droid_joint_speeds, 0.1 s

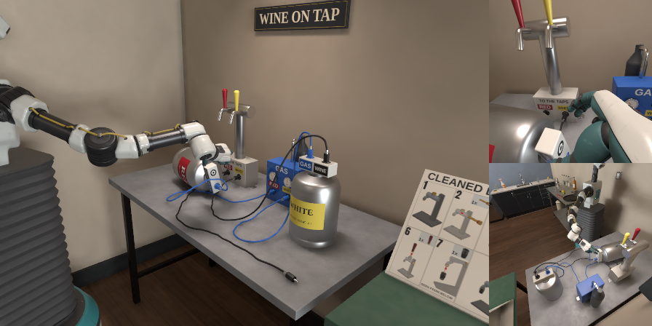R joints 28 66 57 109 -54 -9, 525 -620 923, 43 58 -69, 89 -42 20, 76, tips 15 1 125, 24 93 125, 6 92 125, -10 41 66, -22 39 60. Torso joints 281. Base. Camera -568 -1419 1363, 81 49 -32, 52 -86 1

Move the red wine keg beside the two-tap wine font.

[-0.12, -0.21, -0.02, 0.13, 0.21, -0.24, 0.29, 0.000, 0.040, 0.010, 0.000, 0.000, 0.000, 0.000, 0.000, 0.000, 0.000, 0.000, -0.011, 0.009, 0.000, -0.011, 0.000, 0.000, 0.000, 0.00]
